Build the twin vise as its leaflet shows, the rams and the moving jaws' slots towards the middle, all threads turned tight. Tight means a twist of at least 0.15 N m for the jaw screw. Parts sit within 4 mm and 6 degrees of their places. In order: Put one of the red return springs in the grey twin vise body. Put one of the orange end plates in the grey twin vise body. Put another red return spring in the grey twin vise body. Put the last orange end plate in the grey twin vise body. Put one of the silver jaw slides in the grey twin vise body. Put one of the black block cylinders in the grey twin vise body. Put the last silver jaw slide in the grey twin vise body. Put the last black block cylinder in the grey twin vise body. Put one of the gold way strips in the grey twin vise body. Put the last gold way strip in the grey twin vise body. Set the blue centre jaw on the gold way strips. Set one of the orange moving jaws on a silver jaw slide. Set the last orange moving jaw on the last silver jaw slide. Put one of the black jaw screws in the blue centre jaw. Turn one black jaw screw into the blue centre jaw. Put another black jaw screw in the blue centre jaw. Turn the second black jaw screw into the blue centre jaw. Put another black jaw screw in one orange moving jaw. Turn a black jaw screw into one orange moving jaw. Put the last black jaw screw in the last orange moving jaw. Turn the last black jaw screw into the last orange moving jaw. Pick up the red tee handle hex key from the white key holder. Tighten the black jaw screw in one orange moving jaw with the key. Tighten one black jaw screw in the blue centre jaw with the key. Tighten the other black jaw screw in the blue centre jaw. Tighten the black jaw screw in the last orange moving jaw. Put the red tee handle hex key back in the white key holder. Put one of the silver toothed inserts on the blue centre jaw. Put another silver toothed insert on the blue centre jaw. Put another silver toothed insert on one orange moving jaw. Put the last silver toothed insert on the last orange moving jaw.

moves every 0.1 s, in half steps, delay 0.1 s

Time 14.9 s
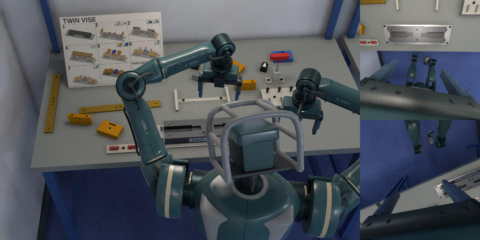C549 R584789488500600501401500515110e650748455 L523781518499600500599501485110e456740490

hold
R500502500 L500502500
Re502494501 Le497494503
Re505486503 Le495486504
Re505482503 Le495480505
Re505480505 Le493478506
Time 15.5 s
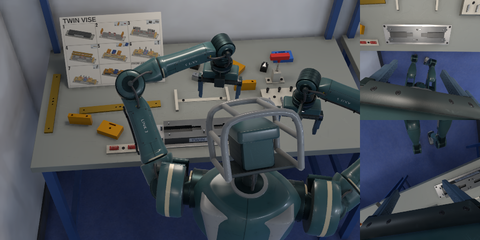C549 R584789488500600501401500515110e651746455 L523781518499600500599501485110e455737490

Re505478505 Le493476506
R500500500e505478503 Le495476505
Re505480503 L500500500e495480505
Re503486503 L500498500e497486505
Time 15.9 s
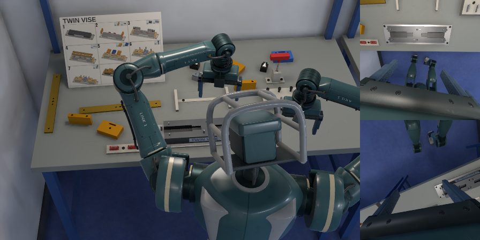C549 R584789488500600501401500515110e652741456 L523781518499600500599501485110e454732492

R499498498 Le499492502
R500498500
hold
R500500500
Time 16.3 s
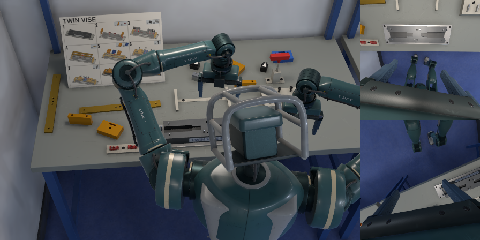C549 R584789488500600501401500515110e652740456 L523781518499600500599501485110e454731492

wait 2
R529508494500508500500 L482522503500502500460
R561520488500516500500 L462546506500504500460
R588530482500528500500 L446570506500506500460
R608536477500538500500e562556415 L434584508500508500460e438546492
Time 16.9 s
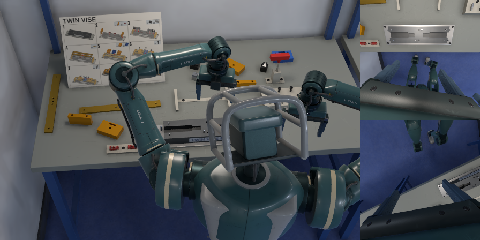C549 R593791487499600501403499523110e660747448 L518787518499600500599500483091e447736492

R615538475498546499500e558564401 L428592509500508500460e437548488
R617538474498548499500e546570403 L432588508500508500466e442548487
R618540476499550498500 L448574506500506500500
R618540476499550498500 L466554505
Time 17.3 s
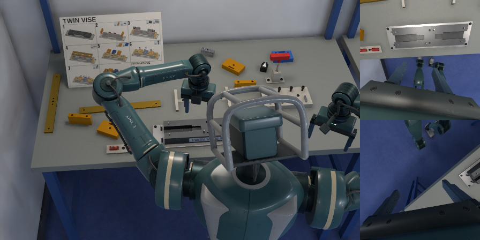C549 R618800482499600500416499555110e671762426 L503807520500600500597500478055e435747490

R617540474499546498500 L484530502500502500500
R612540476499542498500
R587540483499532498500
R559536488499520498500
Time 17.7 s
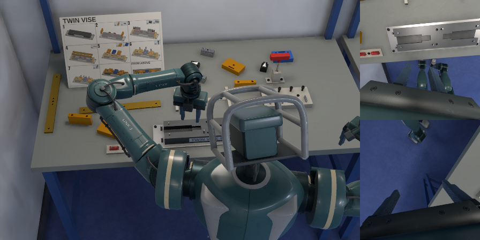C549 R639808477499600500436499577110e672774412 L500812520500600500597500476043e433749489

R529522494499510498500
hold
R501500502
hold
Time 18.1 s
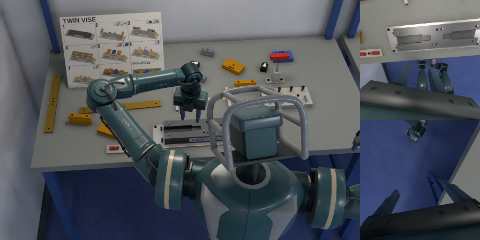C549 R647813475500600500444500583110e672778407 L500812520500600500597500476043e433749489

hold
hold
B502501504
R500500500 B508503515
B516507532
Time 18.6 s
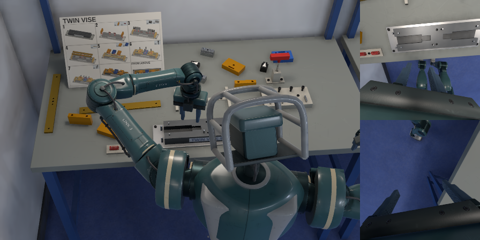C549 R647813477500600500443500582110e672778411 L499812520500600500597500477043e431749489

B523510547
L499502502500500500500 B528513558
B532515565
B533516568
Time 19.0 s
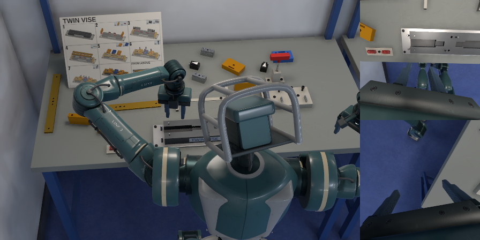C549 R633813504500600500432500573110e667778445 L480812525500600500600500492043e417749482

L499502502 B532515566
B528513559
B523511548
L501498498 B516508534
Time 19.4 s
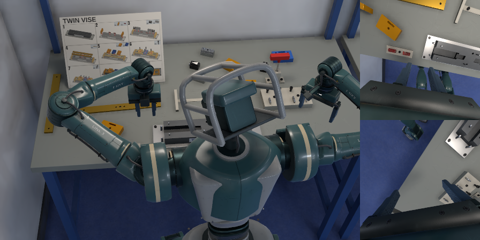C549 R609813535500600500419500559110e655777481 L455812526500600500599500511043e402749473

B509504517
hold
hold
hold
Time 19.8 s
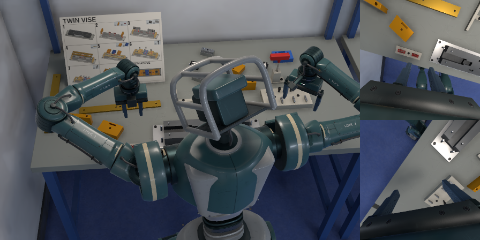C549 R603813541500600500417500555110e652778487 L449812526500600500599500515043e400749471

hold
hold
hold
L498504499
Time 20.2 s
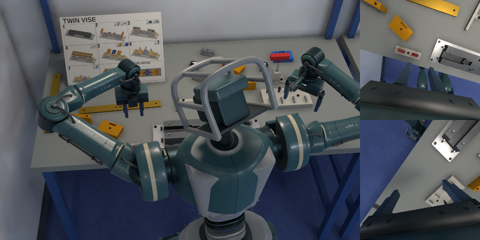C549 R603813541500600500417500555110e652778487 L450812526500600500599500515043e400749471

L482522495500502500500
L464546489
L446570484500504500500
L435584480500508500500
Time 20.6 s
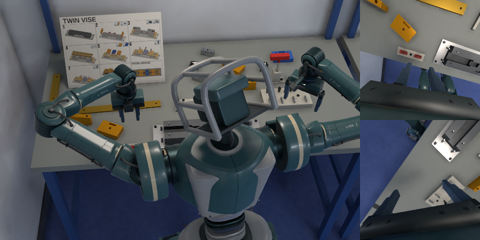C549 R603813541500600500417500555110e652778487 L442821524500600500599500514043e396754467

L432590479500508500500e474546459
L434588478500508500500
L448574485e483544469
L466556490500504500500e488538480
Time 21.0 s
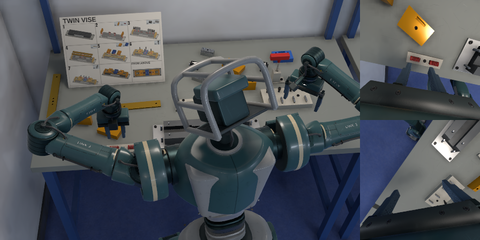C549 R603813541500600500417500555110e652778487 L429840520500600500600500508043e391765459

L484530496
L496510499501500502500
hold
hold
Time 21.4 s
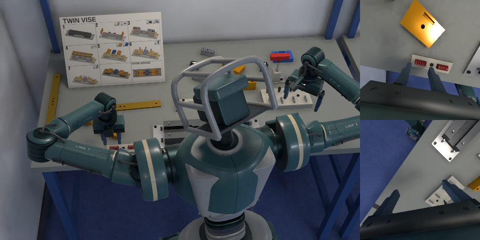C549 R603813541500600500417500555110e652777487 L427844519500600500600500507043e390767458

L502508499
L504518499
L504524499
L502522501502500499500
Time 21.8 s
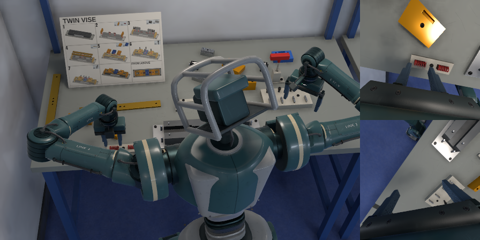C549 R603813541500600500417500555110e652777487 L428847519500600500600500507043e390768459

L501518502
L500514500
L500510500
L500508500
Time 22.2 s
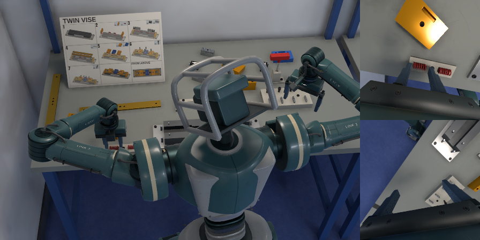C549 R603813541500600500417500555110e652777487 L428850519500600500600500507043e391769460

L500506500
hold
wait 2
L500500500500500500480
hold
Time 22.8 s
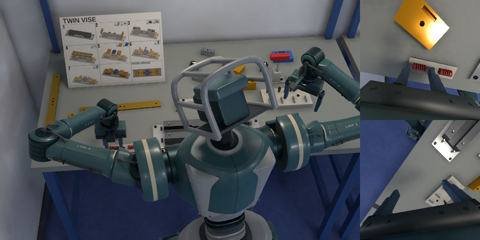C549 R603813541500600500417500555110e652777487 L428851519500600501600500507043e391769460

hold
hold
hold
hold
L502484499
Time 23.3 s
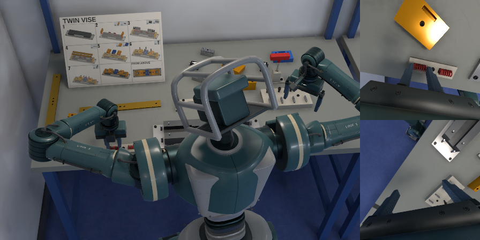C549 R603813541500600500417500555110e652777487 L428851519500600501600500507033e391769460

L502456499
L520434505
L553426513e515464531
L586440520
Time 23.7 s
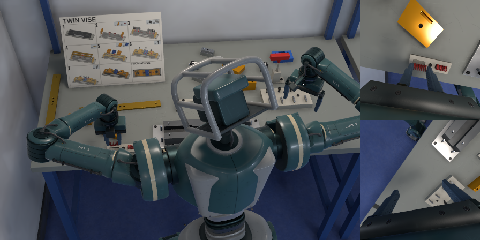C549 R603813541500600500417500555110e652777487 L429843519500600501600500507033e390767459

L609466526
L619488526
L619496528499498498500e560478600
L621500527e570478597
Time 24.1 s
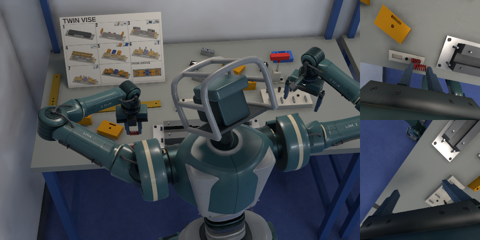C549 R603813541500600500417500555110e652778487 L454834525499600500600501507033e402759481

L621500527
L621500527
L619500528
L619500528e594498570
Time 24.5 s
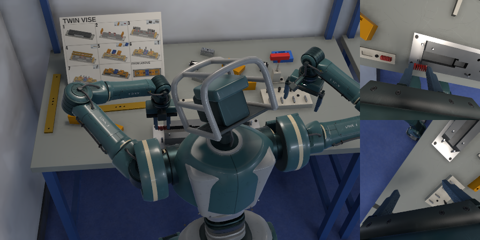C549 R603813541500600500417500555110e652778487 L480834531499600500600501508033e420757501

L617500526e597500561
L601506522e590506548
L573518517
L542520511
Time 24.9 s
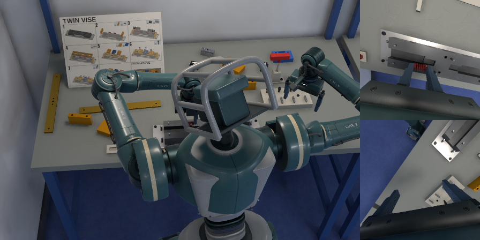C549 R603813541500600500417500555110e652778487 L504835536499600500600501508033e439758511

L516514506
L502506501
hold
hold
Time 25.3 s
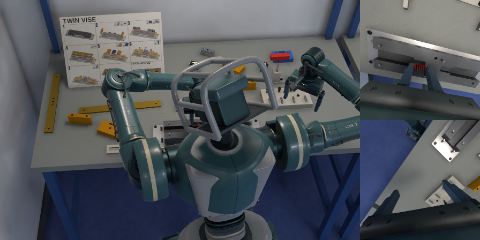C549 R603813541500600500417500555110e652778487 L507838537500600500600500508033e441760512

hold
L496500501500502500500
L492502502
L492506500502502501500
L496510499
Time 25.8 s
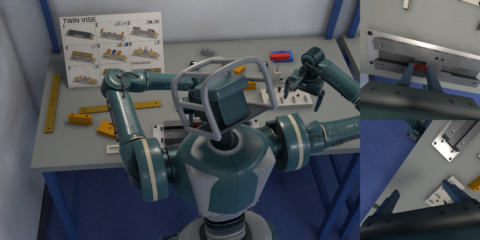C549 R603813541500600500417500555110e652778487 L506838538500600501600500507033e440760512

L500510500
L500512500
L500512500
L500512500
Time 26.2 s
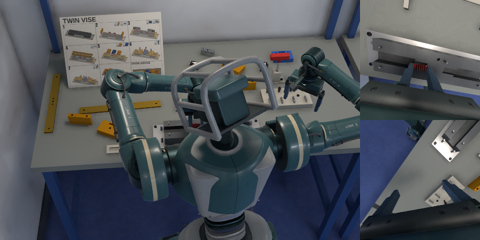C549 R603813541500600500417500555110e652778487 L506840538499600502600501507033e440761513

L500512500
L502510501
L502510501
L502508499
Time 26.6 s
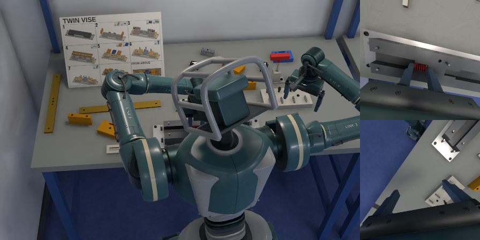C549 R603813541500600500417500555110e652778487 L506843538499600502600501507033e441763513

hold
hold
L500502500500500500510
L500500500500500500506
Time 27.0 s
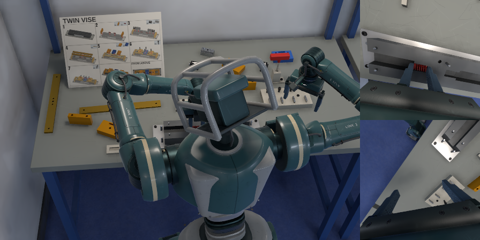C549 R603813541500600500417500555110e652778487 L506843538499600502600501507035e441763513

L500498500
L500490500
L496466501500498500500
L486444502500494500500
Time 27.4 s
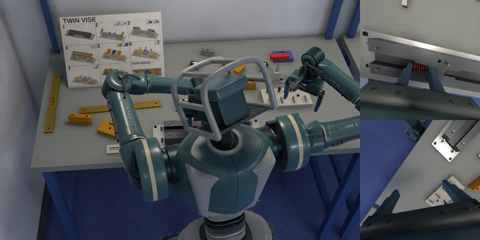C549 R603813541500600500417500555110e652778487 L506840538499600502600501507039e440761513

L442452509500484500500
L400474515498472501500e425478460
L376492517498464499500
L372502518500460500500
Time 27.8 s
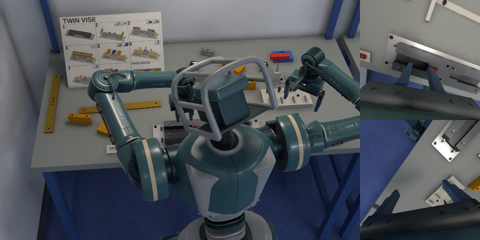C549 R603813541500600500417500555110e652778487 L488833540500600501597500526039e426757505

L372506518500456500500
L372506518498454501500
L370506519498452501500e442506447
L372508518500450500500e451506449
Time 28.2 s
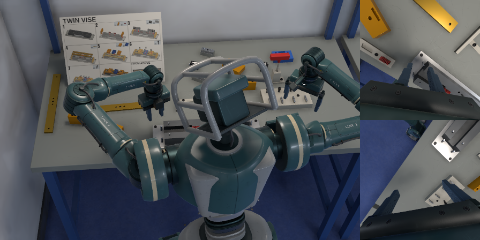C549 R603813541500600500417500555110e652777487 L460835544500600500582500557039e410759493

L373506520500448500500e458508453
L373506520500450500500
L373506520501450502500
L372506518501452502500
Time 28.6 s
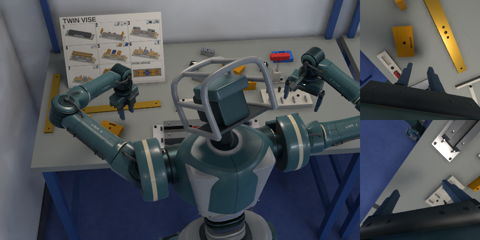C549 R603813541500600500417500555110e652778487 L432836548500600500555500584039e402761483

L372506518500454500500
L372506518500456500500
L374506518501460502500e496508495
L381508518501464502500
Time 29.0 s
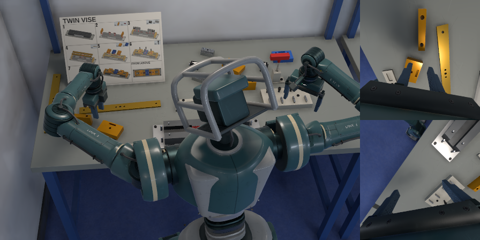C549 R603813541500600500417500555110e652778487 L404838552500600499524501597039e399765480

L407516515501474502500
L437524511500484500500
L469516506500492500500
hold
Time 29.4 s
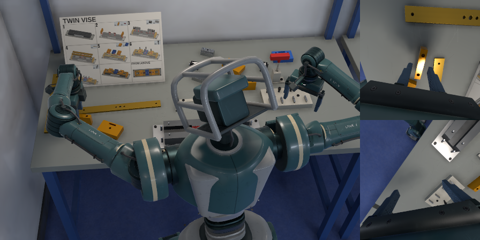C549 R603813541500600500417500555110e652778487 L389841554501600499510501600039e401769483

L500500500502500501500
hold
L500500500
hold
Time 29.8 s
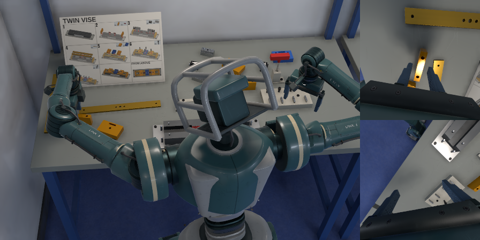C549 R603813541500600500417500555110e652778487 L389841554500600500509500600039e400769482

hold
L502498501
hold
L502500501
hold
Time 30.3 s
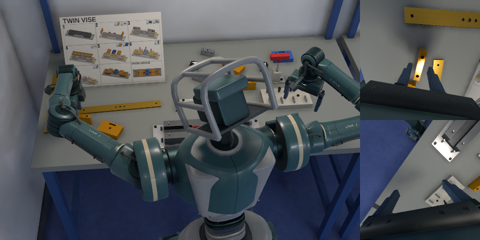C549 R603813541500600500417500555110e652778487 L390841554500600500510500600039e400768482

hold
hold
L502508499498500501495
L504516499
L504522499
